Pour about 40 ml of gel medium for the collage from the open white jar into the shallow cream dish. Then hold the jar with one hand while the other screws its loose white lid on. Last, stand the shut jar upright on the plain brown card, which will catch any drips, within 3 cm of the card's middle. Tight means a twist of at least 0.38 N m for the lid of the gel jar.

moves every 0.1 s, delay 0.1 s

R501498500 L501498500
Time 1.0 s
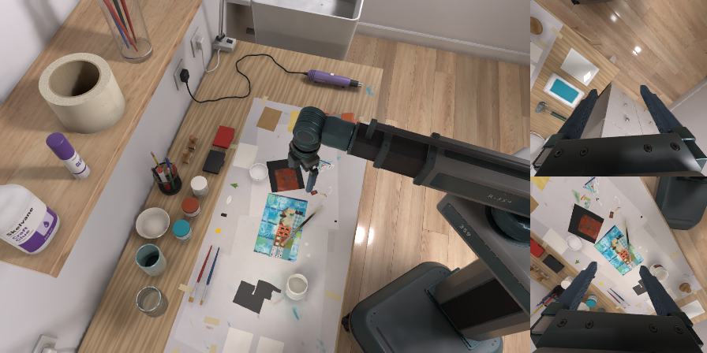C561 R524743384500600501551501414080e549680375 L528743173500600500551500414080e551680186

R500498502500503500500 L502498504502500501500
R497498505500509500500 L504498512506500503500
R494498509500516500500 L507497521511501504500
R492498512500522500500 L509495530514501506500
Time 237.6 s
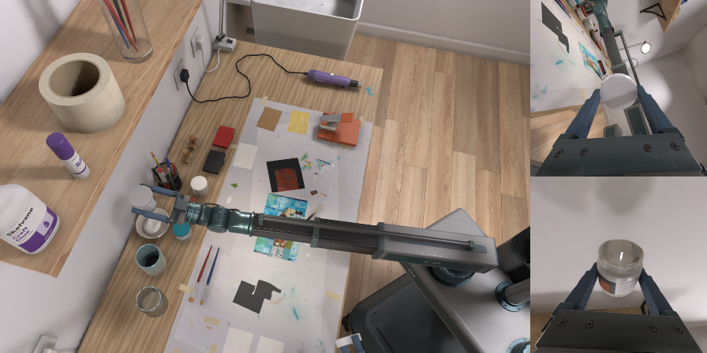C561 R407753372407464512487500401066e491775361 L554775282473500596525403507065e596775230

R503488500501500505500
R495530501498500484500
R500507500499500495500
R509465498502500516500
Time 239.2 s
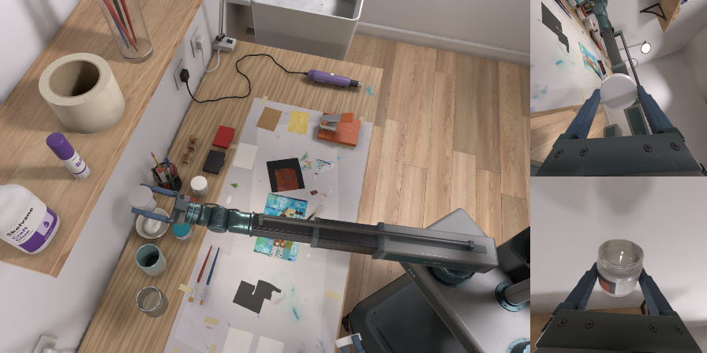C561 R407753372407464512487500401066e491775361 L554775282473500596525403507065e596775230

R503488500500500505500
R495531500498500484500
R500507500500500495500
R509465499502500516500
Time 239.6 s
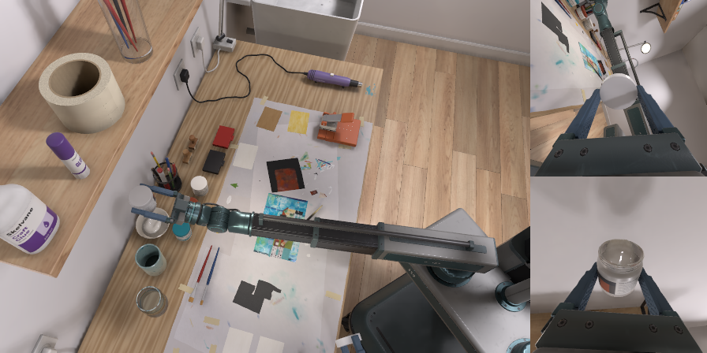C561 R407754372407465512487501401066e491775361 L554775282473500596525403507065e596775230

R503488500500500505500
R495530500498500484500
R500506499500500496500
R509464499502500516500
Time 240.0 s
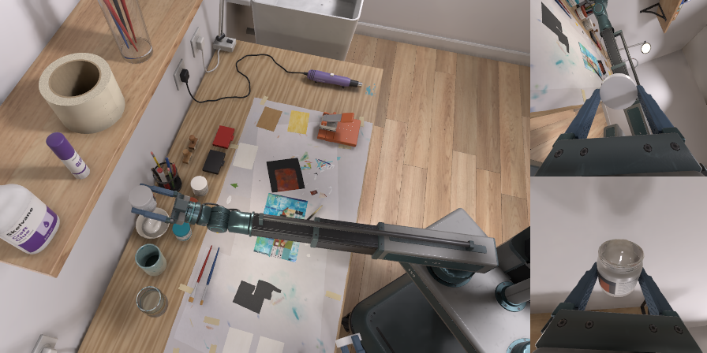C561 R407753372407464512487500401066e491775361 L554775282473500596525403507065e596775230

R503488500501500505500
R495531501498500484500
R500507500499500495500
R509464498502500517500
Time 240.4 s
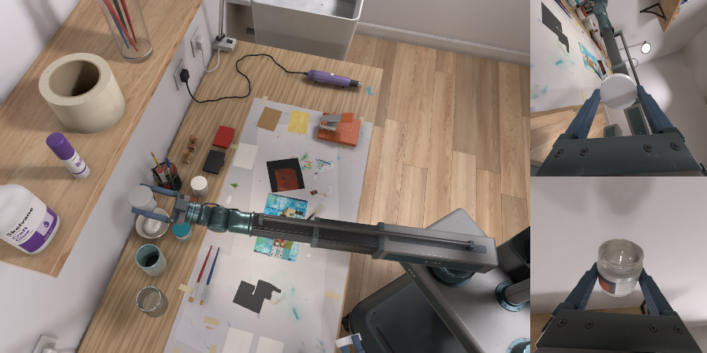C561 R407754372407464512487500401066e491775361 L554775282473500596525403507065e596775230

R504485499501500506500
R494531501498500484500
R494537501497500481500
R498517500499500491500
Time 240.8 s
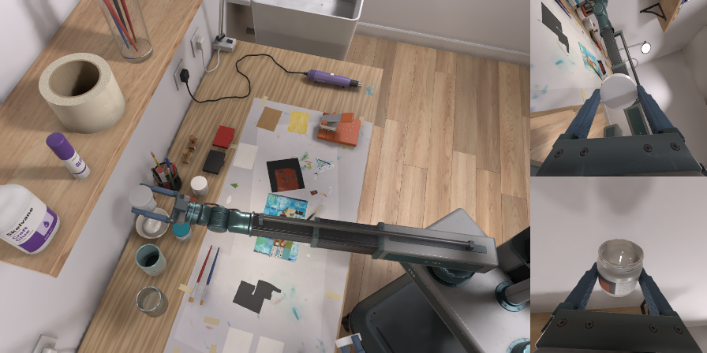C561 R406757372405471512487500401066e491775361 L554775282473500596525403507065e596775230

hold
hold
hold
hold
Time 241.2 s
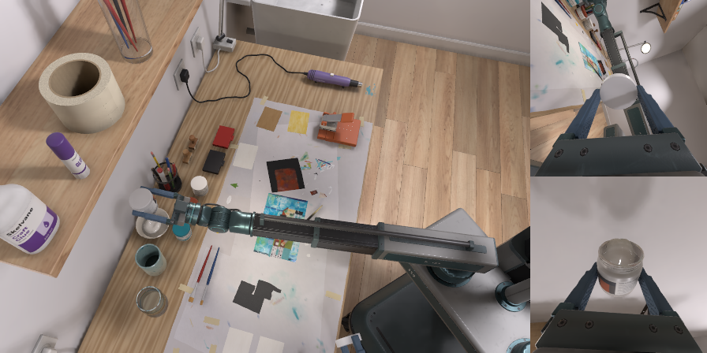C561 R406759372405473512487500401066e491775361 L554775282473500596525403507065e596775230

hold
hold
hold
hold
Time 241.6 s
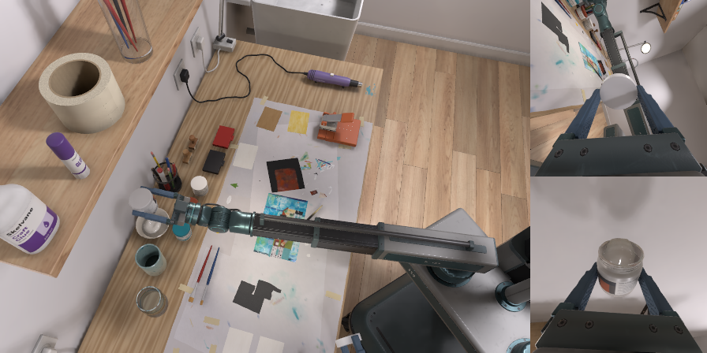C561 R406758372405472512487500401066e491775361 L554775282473500596525403507065e596775230

R507466499502500515500
R512446498503500526500
R504485499501500506500
R495531501498500484500
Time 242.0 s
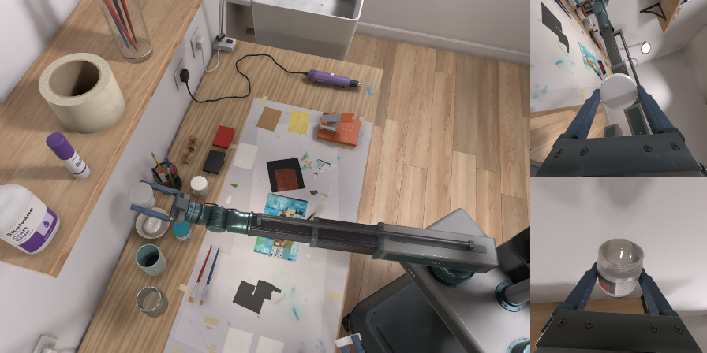C561 R408749372410457512487500401066e489775361 L554775282473500596525403507065e596775230

R500507500499500496500
R508465499502500516500
R503488499501500505500
R495530501498500484500
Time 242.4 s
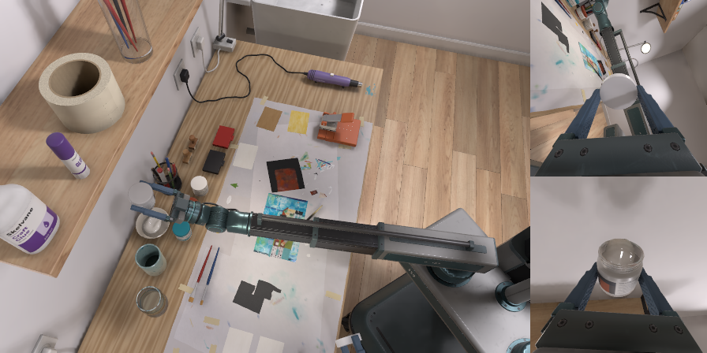C561 R408749372410457512487500401066e489775361 L554775282473500596525403507065e596775230

R500507500499500496500
R508465499502500516500
R503488499501500505500
R495530500498500484500
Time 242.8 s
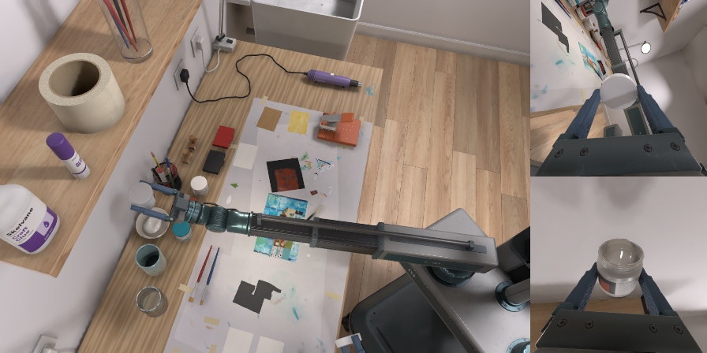C561 R408749372410457512487500401066e489775361 L554775282473500596525403507065e596775230

R500507500499500496500
R508465499502500516500
R503488500501500505500
R495530501498500484500
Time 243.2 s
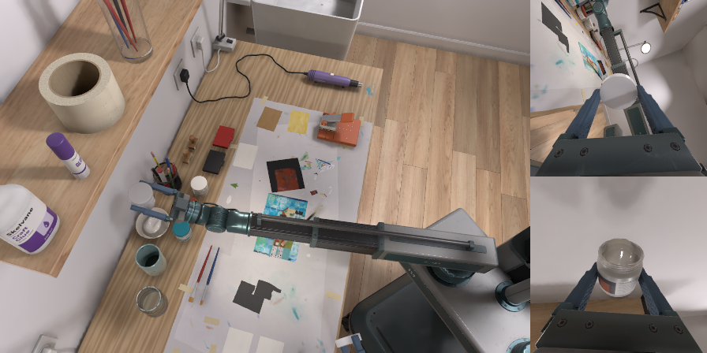C561 R408749372410457512487500401066e489775361 L554775282473500596525403507065e596775230

R501507500499500496500
R509465498502500516500
R503488499501500505500
R494530501498500484500
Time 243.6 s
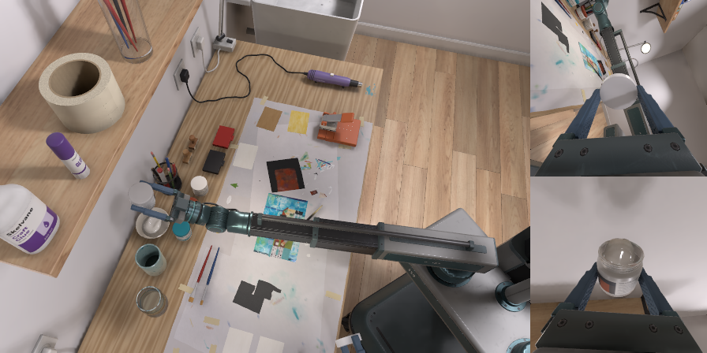C561 R408749372410457512487500401066e489775361 L554775282473500596525403507065e596775230

R500507500500500496500
R509465499502500516500
R503488499501500505500
R494530500498500484500
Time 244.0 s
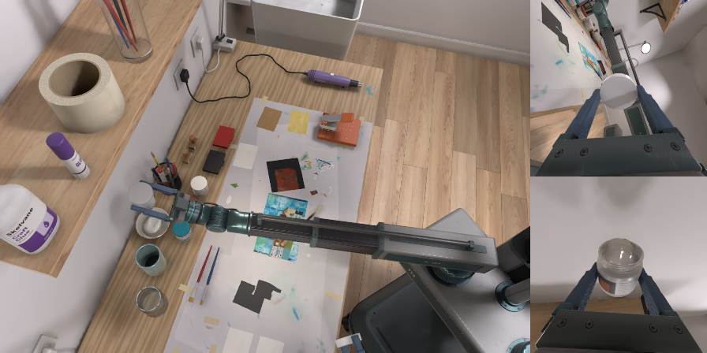C561 R408749372410457512487500401066e489775361 L554775282473500596525403507065e596775230

R500507500499500496500
R509465499502500516500
R503488500501500505500
R495530501498500484500
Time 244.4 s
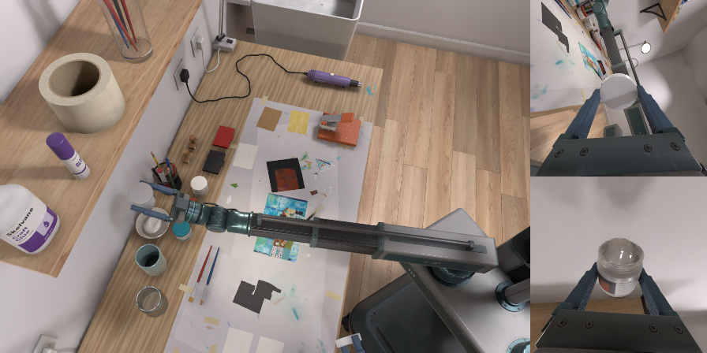C561 R408749372410457512487500401066e489775361 L554775282473500596525403507065e596775230

R500507500499500496500
R509465498502500516500
R503488499501500505500
R495530501498500484500
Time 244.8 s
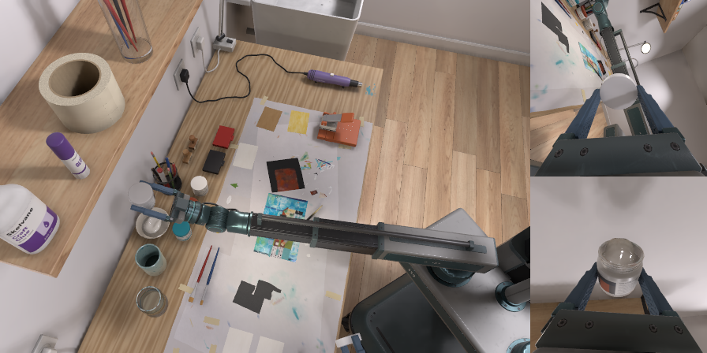C561 R408749372410457512487500401066e489775361 L554775282473500596525403507065e596775230

R500507500499500496500
R508465499502500516500
R503488499501500505500
R495530501498500484500
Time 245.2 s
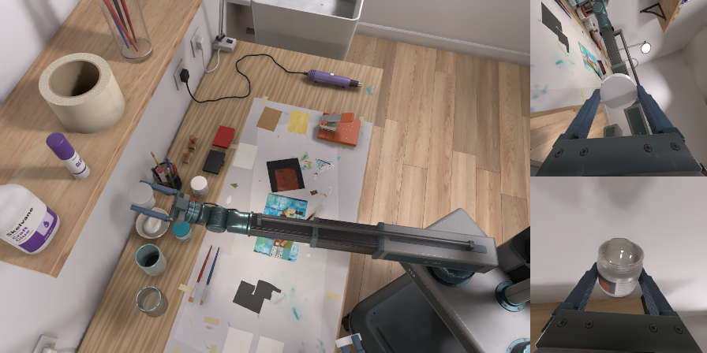C561 R408749372410457512487500401066e489775361 L554775282473500596525403507065e596775230

R500507500499500496500
R508465499502500516500
R503488499501500505500
R495530500498500484500
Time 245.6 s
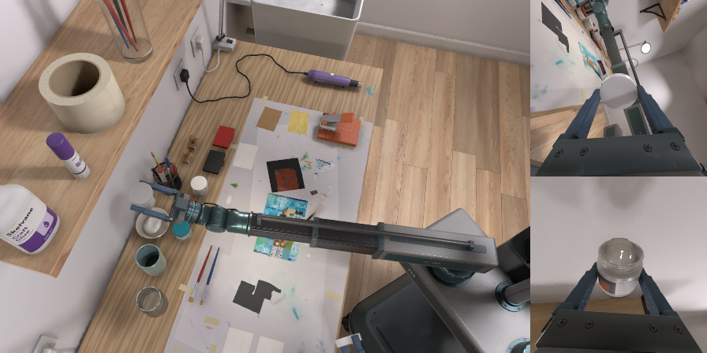C561 R408749372410457512487500401066e489775361 L554775282473500596525403507065e596775230

R500507500500500496500
R509465499502500516500
R503488500501500505500
R495530500498500484500
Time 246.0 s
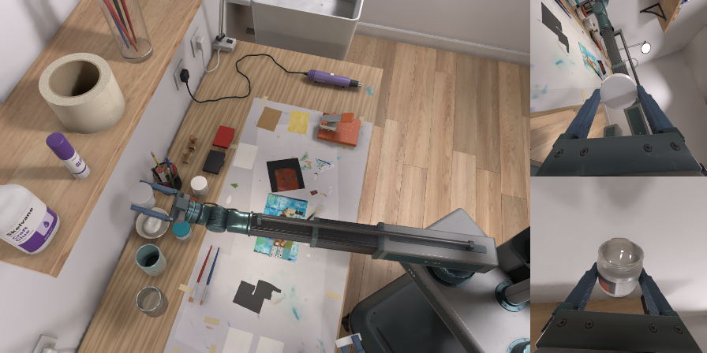C561 R408749372410457512487500401066e489775361 L554775282473500596525403507065e596775230

R500507500499500496500
R509465499502500516500
R503488499501500505500
R495530500498500484500
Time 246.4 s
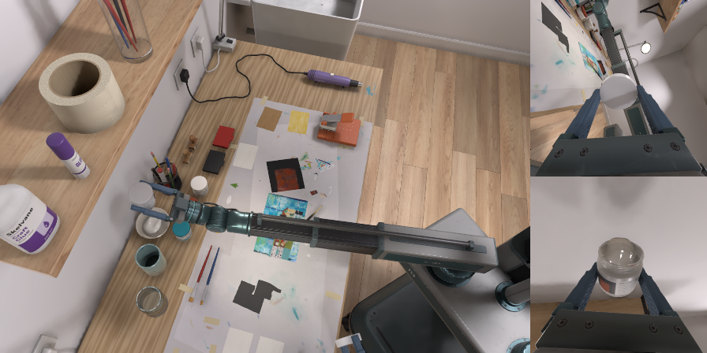C561 R408749372410457512487500401066e489775361 L554775282473500596525403507065e596775230

R500507500499500496500
R508465499502500516500
R503488500501500505500
R495530501498500484500
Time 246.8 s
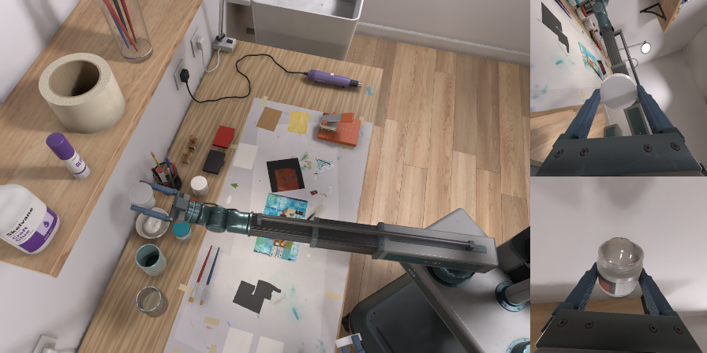C561 R408749372410457512487500401066e489775361 L554775282473500596525403507065e596775230

R500507500499500496500
R508465498502500516500
R503488499501500505500
R495530501498500484500
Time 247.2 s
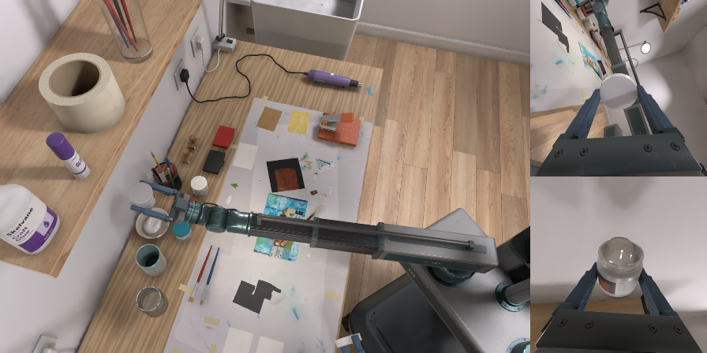C561 R408749372410457512487500401066e489775361 L554775282473500596525403507065e596775230

R500507500499500496500
R509464499502500517500
R504485499501500506500
R495531501498500484500
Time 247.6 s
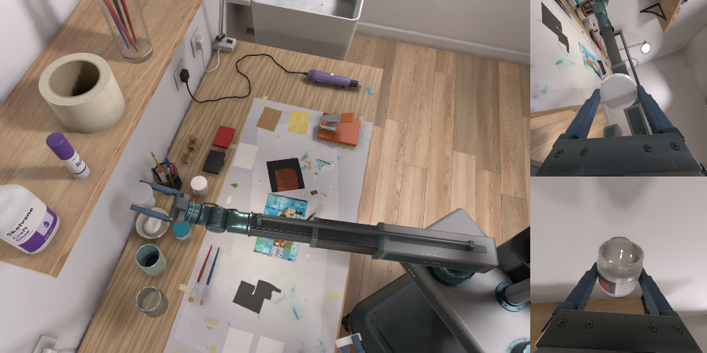C561 R408748372411456512487500401066e489775361 L554775282473500596525403507065e596775230

R494537500498500481500
R498517500499500491500
hold
hold
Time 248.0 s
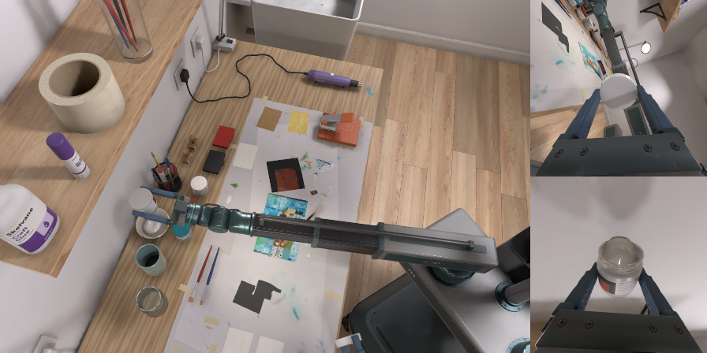C561 R406758372405472512487500401066e491775361 L554775282473500596525403507065e596775230

hold
hold
hold
R507466499502500515500
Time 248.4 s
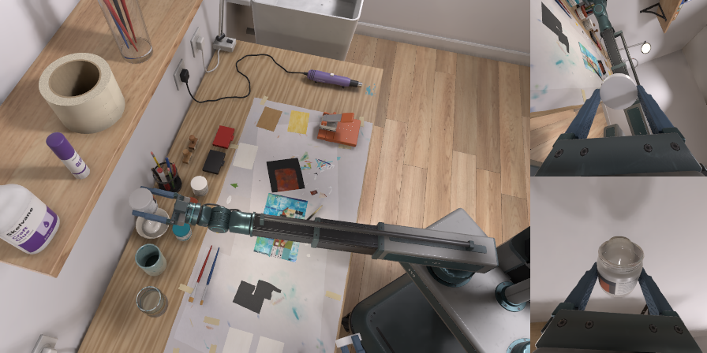C561 R406758372405472512487500401066e491775361 L554775282473500596525403507065e596775230

R512446498503500525500
R504485499501500506500
R495531501498500484500
R500507500500500496500
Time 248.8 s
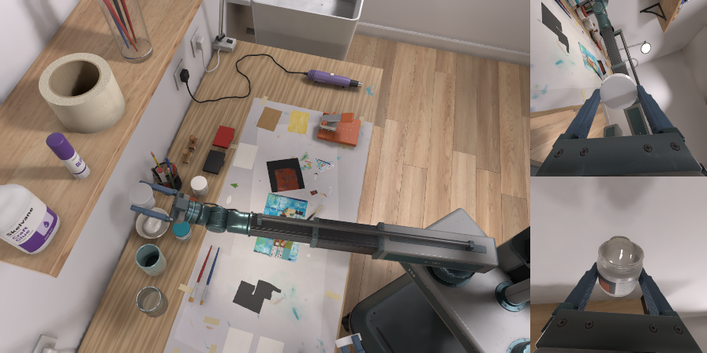C561 R407754372407465512487500401066e491775361 L554775282473500596525403507065e596775230

R508465499502500516500
R503488499501500505500
R495530500498500484500
R500506500499500496500
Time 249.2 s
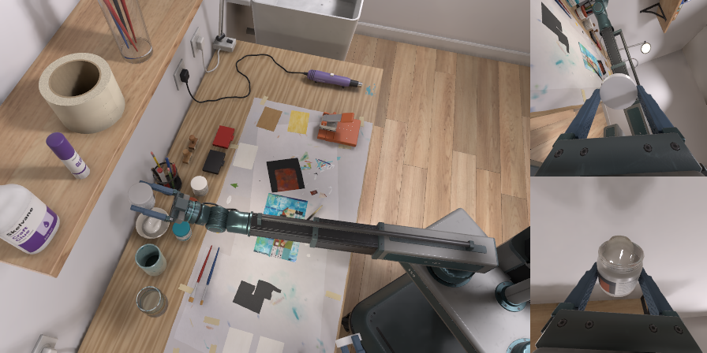C561 R407754372407465512487501401066e491775361 L554775282473500596525403507065e596775230

R508465499502500516500
R503488500501500505500
R495530501498500484500
R500507500499500495500
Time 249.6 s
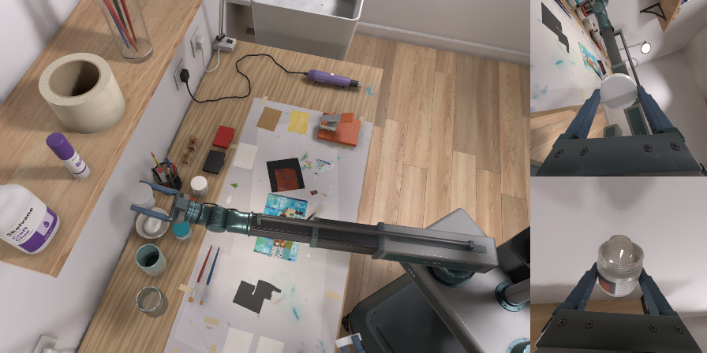C561 R407754372407465512487500401066e491775361 L554775282473500596525403507065e596775230

R508465498502500516500
R503488499501500505500
R495530501498500484500
R501507500499500496500
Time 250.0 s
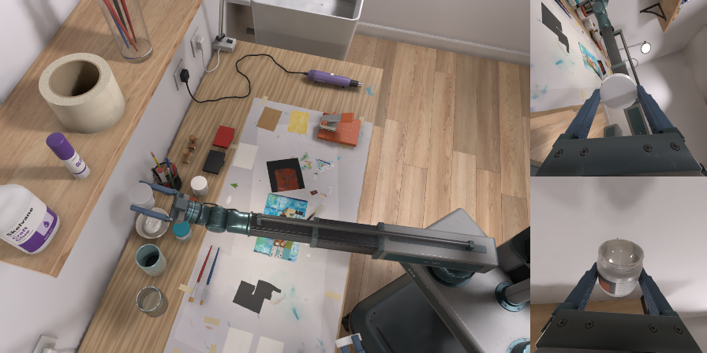C561 R407754372407465512487500401066e491775361 L554775282473500596525403507065e596775230

R509465499502500516500
R503488499501500505500
R494530501498500484500
R500507500499500496500
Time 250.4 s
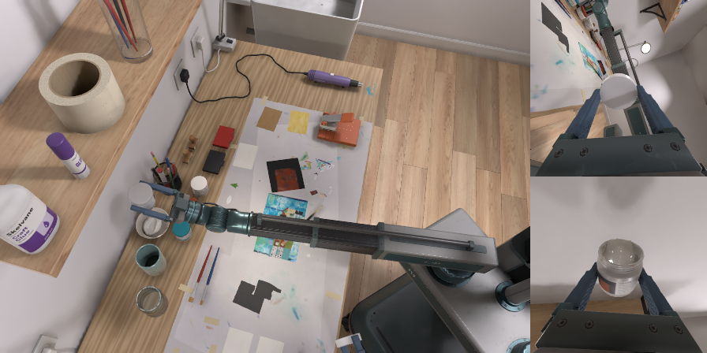C561 R407754372407465512487500401066e491775361 L554775282473500596525403507065e596775230

R508465499502500516500
R503488499501500505500
R495530500498500484500
R501507500499500496500
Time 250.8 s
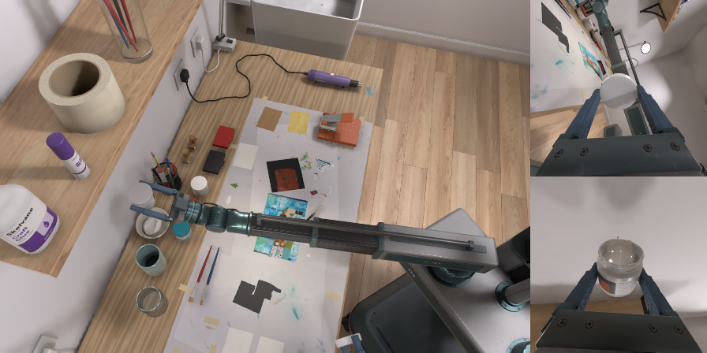C561 R407754372407465512487500401066e491775361 L554775282473500596525403507065e596775230

R508465499502500516500
R503488500501500505500
R495530501498500484500
R500507500499500496500
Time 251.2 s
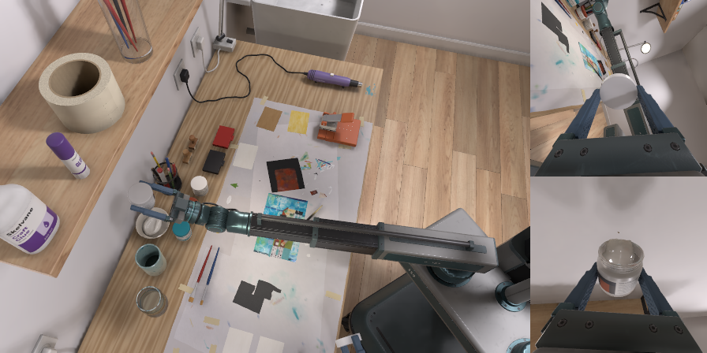C561 R407754372407465512487500401066e491775361 L554775282473500596525403507065e596775230

R508465498502500516500
R503488499501500505500
R495530500498500484500
R500507500500500496500
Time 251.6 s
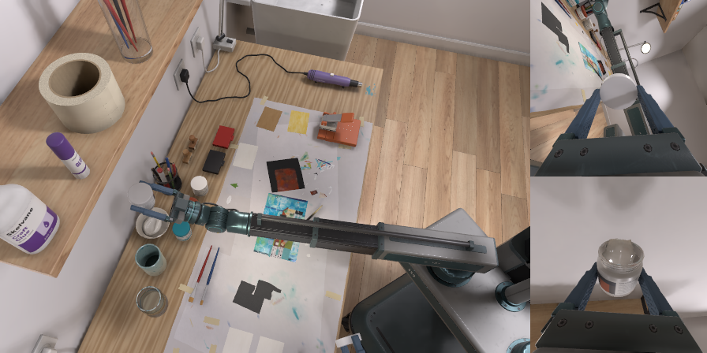C561 R407754372407465512487500401066e491775361 L554775282473500596525403507065e596775230

R508465499502500516500
R503488500501500505500
R495530501498500484500
R501507500499500496500
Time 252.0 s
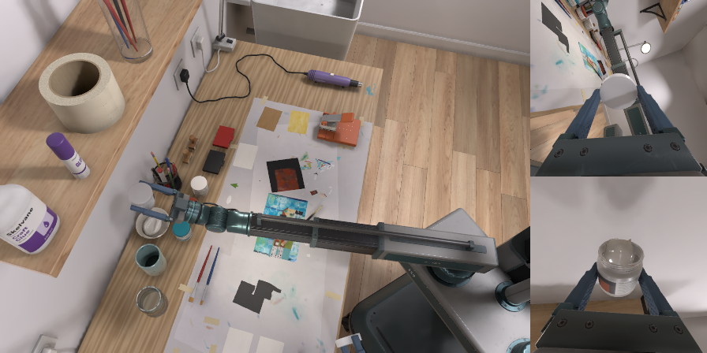C561 R407754372407465512487501401066e490775361 L554775282473500596525403507065e596775230

R509465499502500516500
R503488499501500505500
R494530500498500484500
R500507500499500496500
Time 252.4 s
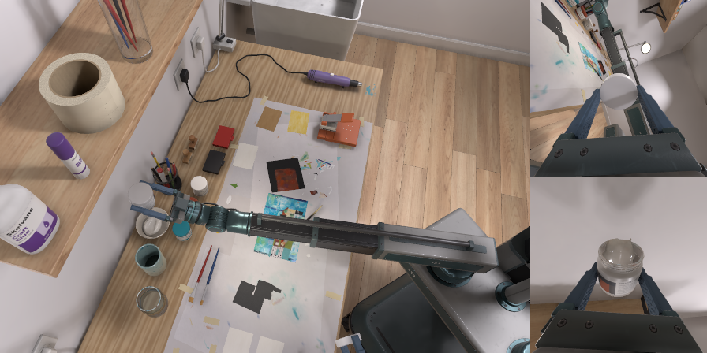C561 R407754372407465512487500401066e491775361 L554775282473500596525403507065e596775230

R509465499502500516500
R503488500501500505500
R495530500498500484500
R500507500499500496500
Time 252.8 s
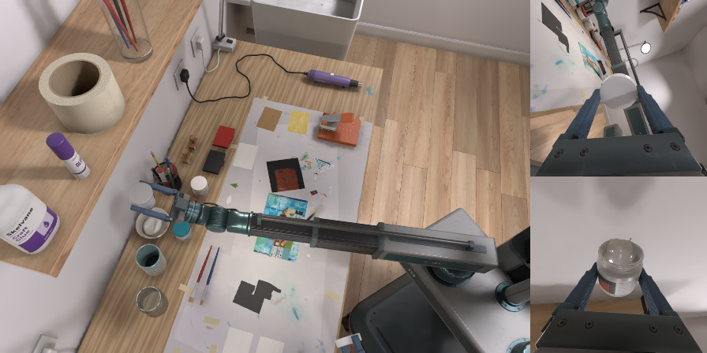C561 R407754372407465512487500401066e491775361 L554775282473500596525403507065e596775230

R508465498502500516500
R503488499501500505500
R495530500498500484500
R500507500499500496500
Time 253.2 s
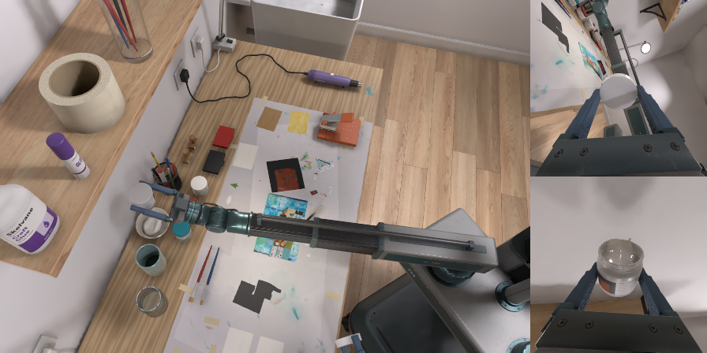C561 R407754372407465512487500401066e491775361 L554775282473500596525403507065e596775230

R508465499502500516500
R503488500501500505500
R495530501498500484500
R500507500500500496500
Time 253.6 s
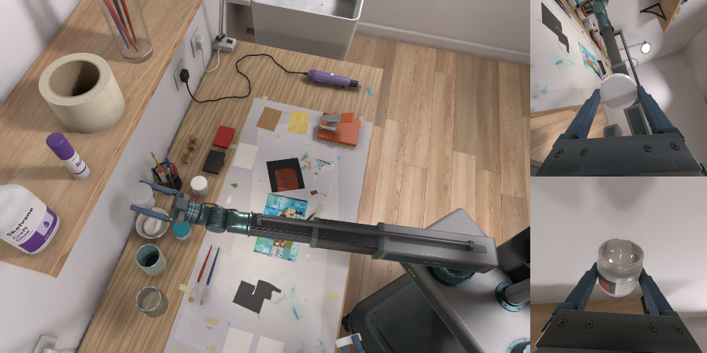C561 R407754372407465512487500401066e490775361 L554775282473500596525403507065e596775230

R509465499502500516500
R503488499501500505500
R495530500498500484500
R500507500499500496500
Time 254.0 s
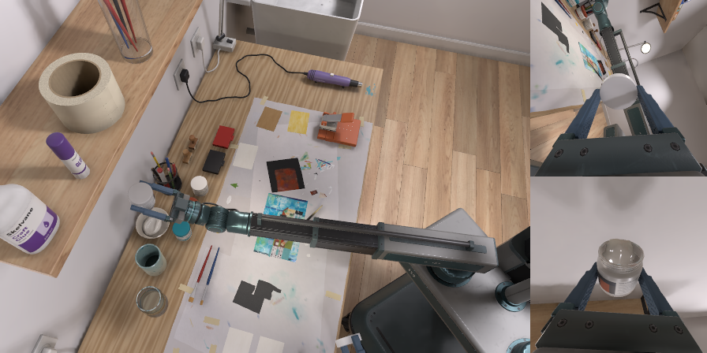C561 R407754372407465512487501401066e490775361 L554775282473500596525403507065e596775230

R509464499502500517500
R504485500501500506500
R494531501498500484500
R494537501497500481500
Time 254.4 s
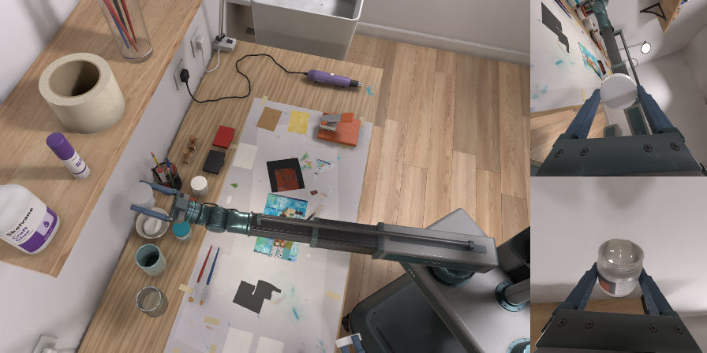C561 R407754372407465512487500401066e490775361 L554775282473500596525403507065e596775230

R498517500
R501502499500499498500
hold
R501497500500500500500
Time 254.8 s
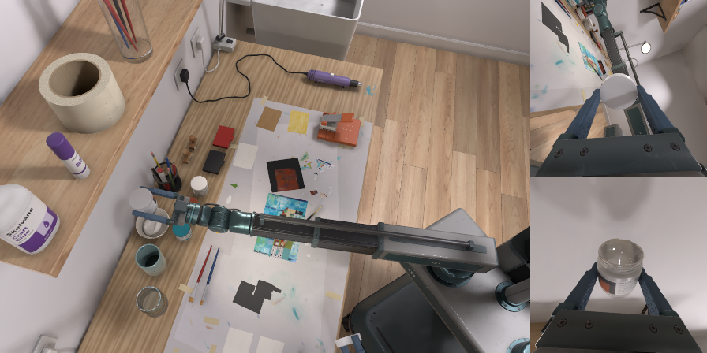C561 R406759372405473512488500401066e491775361 L554775282473500596525403507065e596775230

hold
hold
hold
hold
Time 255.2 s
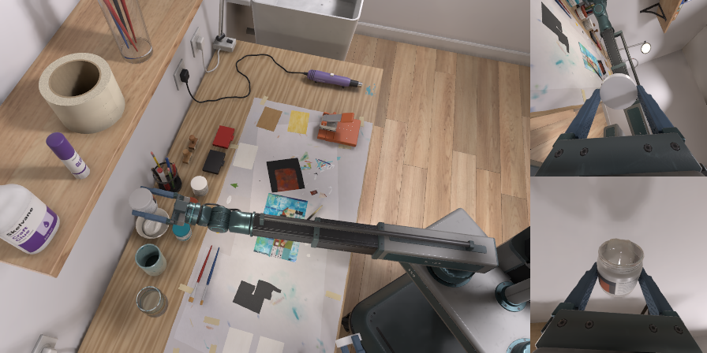C561 R406758372405472512487500401066e491775361 L554775282473500596525403507065e596775230

hold
hold
hold
R508466499502500515500
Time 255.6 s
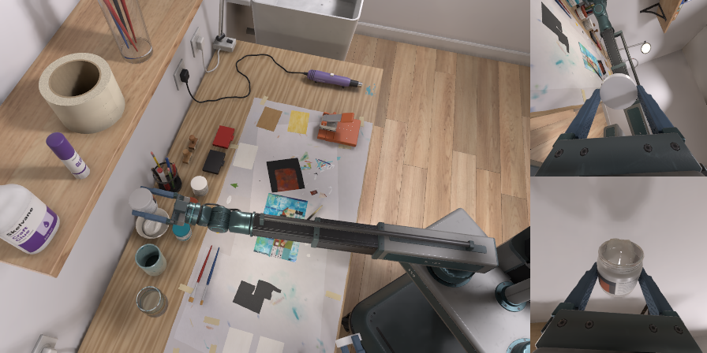C561 R406758372405472512487500401066e491775361 L554775282473500596525403507065e596775230

R512446498504500525500
R504485500501500506500
R495531501498500484500
R500507500499500495500
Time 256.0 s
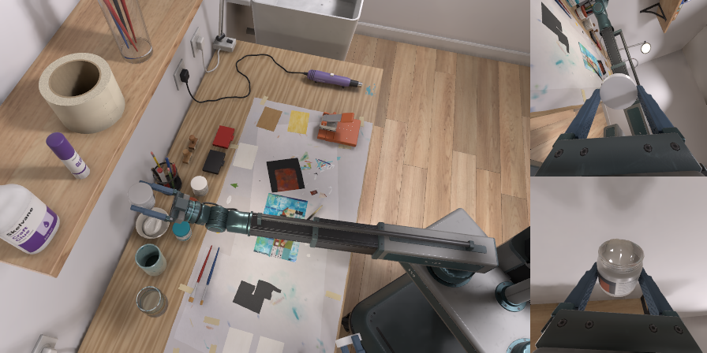C561 R407754372407465512487500401066e491775361 L554775282473500596525403507065e596775230

R508465499502500516500
R503488499501500505500
R495530500498500484500
R500507500499500496500
